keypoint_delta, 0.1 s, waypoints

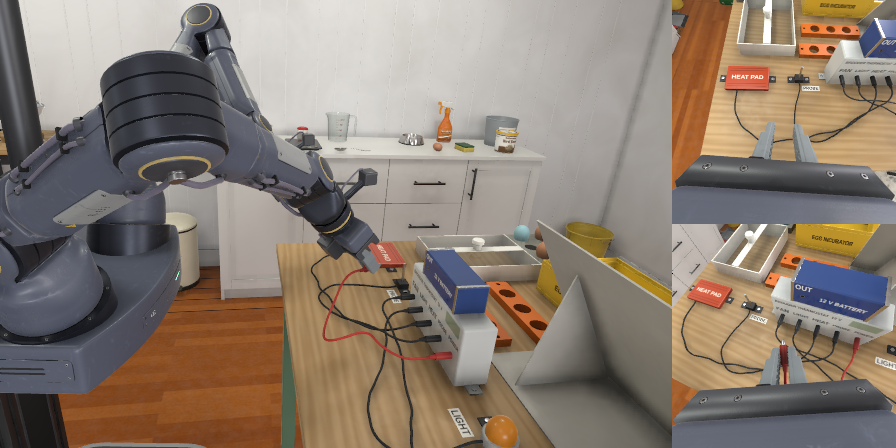R 80 373 754, 52 77 36, 58 0 -82, 11. L -22 368 968, 62 78 6, 9 0 -100, 26. Base. Camera 524, 2 37 93, 100 -6 0

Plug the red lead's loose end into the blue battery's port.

R518497520521501473504501486 L500500500502499501501500500 B500500500
